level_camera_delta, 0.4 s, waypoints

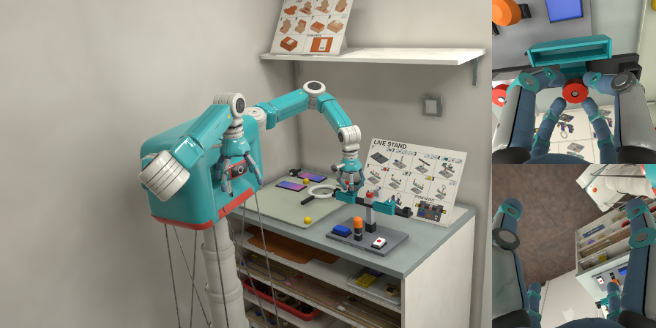R -78 508 1294, 0 100 0, 53 0 85, 126, tips 0 -73 123, 72 0 123, 0 72 123, -72 0 123. L 329 778 1761, 0 100 1, -99 0 17, 31, tips 0 22 123, 22 0 123, 0 -22 122, -22 0 123. Base. Camera 961, -4 34 94, 99 11 0

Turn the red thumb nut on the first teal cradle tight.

L500500500500397500503t500501500i501500500m500498501r499500500 B500500500
